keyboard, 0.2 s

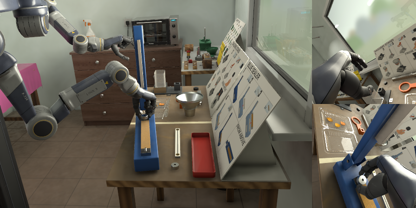R -78 470 1058, 0 100 0, 76 0 65, 22, tips 15 28 125, 24 65 126, 7 66 125, -10 41 58, -22 41 53. L -140 281 1381, 67 71 22, -67 71 -22, 48, tips 15 -15 124, 24 -78 125, 6 -79 125, -10 -40 66, -21 -39 59. Base. Camera 554, -3 37 93, 100 7 0

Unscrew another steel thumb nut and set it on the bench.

R> e22 z5 index 0 2 0 middle 0 2 0 ring 0 -1 4 little 0 -1 3
